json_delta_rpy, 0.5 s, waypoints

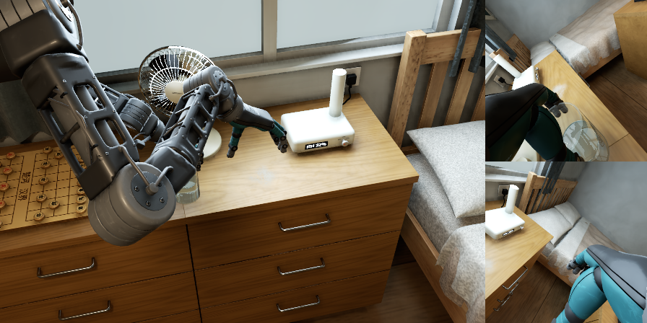R 417 -184 349, 0 0 -100, 100 0 0, 96, tips 15 -12 123, 21 106 124, 4 106 125, -13 107 122. L 271 66 118, -1 -1 -100, -99 11 1, 76, tips 16 -3 125, 21 -93 126, 4 -94 125, -12 -90 122. Base. Camera 143 -1028 1078, 21 73 -66, 95 -30 -3

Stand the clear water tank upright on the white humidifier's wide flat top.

{"right": {"position": {"x": 0.5, "y": -0.2, "z": 0.0}, "thumb": {"thumb_x": 0.0, "thumb_y": 0.1, "thumb_z": 0.0}}, "left": {"position": {"x": 0.4, "y": -2.7, "z": 16.6}, "grip": 0.63, "thumb": {"thumb_x": 0.7, "thumb_y": -25.7, "thumb_z": -1.8}, "index": {"index_x": -1.2, "index_y": 17.4, "index_z": 0.0}, "middle": {"middle_x": 0.7, "middle_y": 10.9, "middle_z": -0.8}, "ring": {"ring_x": -0.1, "ring_y": 4.3, "ring_z": 0.0}}, "base": {"forward": -0.2, "left": 0.0, "turn_left": 0.0}}
